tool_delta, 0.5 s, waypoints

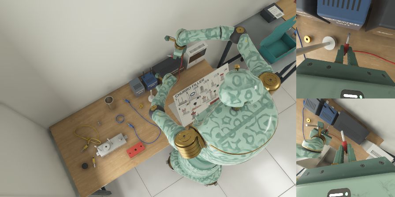R 104 1314 828, -16 99 4, 21 0 98, 12. L 3 1575 699, -30 95 6, 83 23 51, 12. Base. Camera 1624, -5 92 38, 100 5 0

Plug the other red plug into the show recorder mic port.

R500500500500500500488 L503490505500500500488 B500500500
